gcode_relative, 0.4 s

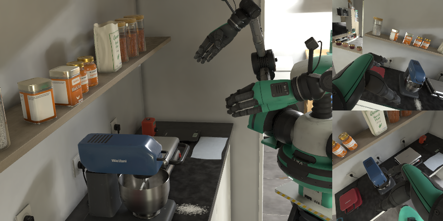R 195 -356 662, 71 19 -68, -2 -96 -29, 96, tips 15 -7 124, 21 103 125, 4 105 125, -12 102 122, -28 101 104. L 380 84 627, -13 -79 -59, -94 29 -18, 96, tips 15 12 123, 21 -106 124, 4 -106 125, -13 -107 122, -28 -104 102. Camera 1105 888 972, -48 -82 -32, -85 52 -6

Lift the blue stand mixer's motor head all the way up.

T1 G91 G1 X32.3 Y2.3 Z-49.6 A-10.1 B8.4 C2.4 S80.2
T1 M100 (thumb) 0.2 9.1 0.5
T1 M100 (index) -0.1 -13.3 0.4
T1 M100 (middle) 0.0 -10.8 0.0
T1 M100 (ring) 0.1 -9.8 0.0
T1 M100 (little) 0.9 -10.0 4.2
T2 G91 G1 X0.0 Y0.1 Z0.0
